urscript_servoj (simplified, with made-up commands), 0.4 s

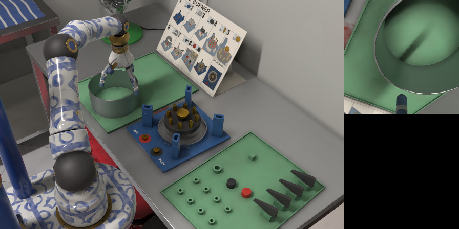R joints -72 52 -43 72 35 69 -68, 439 421 138, 0 -1 -100, -9 100 -1, 142, tips 0 -81 146, 70 41 146, -70 41 146. Torso joints 583. Base. Camera -149 -734 1175, 42 59 -69, 82 -58 0
servoj([-1.2522, 0.9103, -0.7546, 1.2610, 0.6151, 1.2065, -1.1859])
rq_move(0)
set_thumb([0.000, -0.081, 0.146])
set_index([0.070, 0.041, 0.146])
set_middle([-0.070, 0.041, 0.146])
set_torso([0.583])
set_base([0.000, 0.000, 0.0000])

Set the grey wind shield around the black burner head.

servoj([-1.2816, 0.9765, -0.7461, 1.1284, 0.6359, 1.2560, -1.0867])
set_base([0.000, 0.000, -0.0001])
